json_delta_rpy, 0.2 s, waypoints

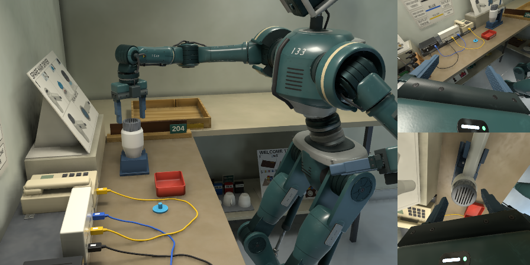R 578 -207 193, 1 0 -100, -94 -35 -1, 78. L 254 472 252, 72 -60 -36, -70 -60 -39, 110. Base. Camera 784 1120 623, -30 -89 -34, -95 32 0

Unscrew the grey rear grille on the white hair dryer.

{"right": {"position": {"x": 0.0, "y": 0.0, "z": -16.0}}, "left": {"position": {"x": -0.1, "y": -0.1, "z": 0.0}}, "base": {"forward": -0.1, "left": -0.1, "turn_left": 0.0}}
